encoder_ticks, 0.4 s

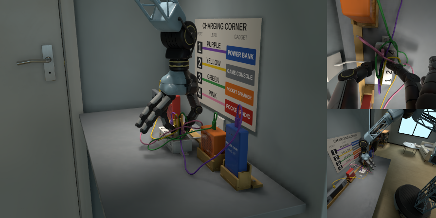R joints -24 68 23 72 -31 46 -149, 706 493 70, 0 0 -100, -91 -42 0, 25, tips 0 -25 176, 30 123 158, 0 23 178, -30 122 158. Torso joints 634. Camera 773 -483 393, -11 96 -27, 99 11 -2
1773,2823,2313,2873,1695,2568,353,25,0,-25,176,30,123,158,0,23,178,-30,122,158,634

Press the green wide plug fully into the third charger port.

1771,2817,2315,2872,1697,2575,355,30,0,-26,176,30,125,157,0,28,178,-30,124,157,634
